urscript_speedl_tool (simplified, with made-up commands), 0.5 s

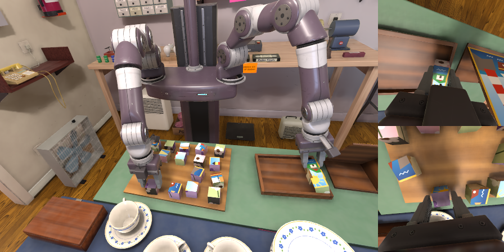R -183 546 419, 0 100 0, 99 0 -14, 49. L 387 539 463, 20 98 -3, 97 -21 -13, 38. Base. Camera 1357, -5 59 80, 100 9 0

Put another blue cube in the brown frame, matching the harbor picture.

right: speedl(in_tool([0.001, 0.000, 0.000, 0.00, 0.00, 0.00]), a=5)
right: rq_move(123)
left: speedl(in_tool([-0.001, -0.001, 0.007, 0.00, 0.00, 0.00]), a=5)
left: rq_move(254)
set_base([0.000, 0.000, 0.000])
